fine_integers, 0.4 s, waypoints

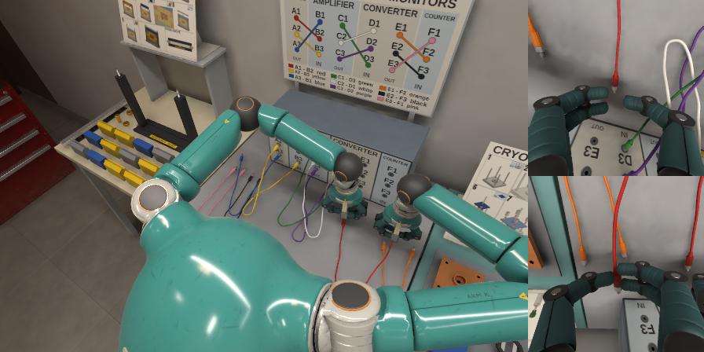R 442 -237 63, 11 2 -99, -11 99 1, 4, tips 0 -11 128, 12 9 130, -12 13 130. L 444 -86 58, 13 0 -99, -31 95 -3, 18, tips 0 18 129, 12 -17 131, -12 -17 131. Base. Camera -114 -258 868, 52 43 -74, 55 -83 -10
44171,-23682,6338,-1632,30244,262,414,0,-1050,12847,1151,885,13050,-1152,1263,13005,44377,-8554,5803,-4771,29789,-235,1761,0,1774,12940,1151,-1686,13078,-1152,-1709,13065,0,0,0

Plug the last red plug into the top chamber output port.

44190,-23734,6278,-1638,30254,253,0,0,-238,12356,1152,89,12636,-1152,586,12704,44242,-9049,-96,-4546,29824,-237,1780,0,1814,12953,1151,-1634,13077,-1152,-1683,13068,0,-1,-1
